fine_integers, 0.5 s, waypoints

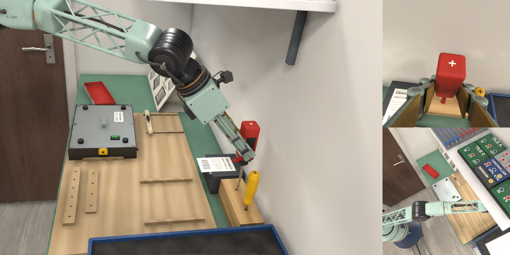R 1186 -433 223, 65 -2 -76, -2 -100 1, 41. Base. Camera 834 -1203 739, 22 84 -49, 98 -19 10
118635,-43322,22337,29339,-276,10787,4138,0,0,0

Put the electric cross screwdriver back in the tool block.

118512,-43157,19961,29367,-78,10809,3194,-1,-62,0
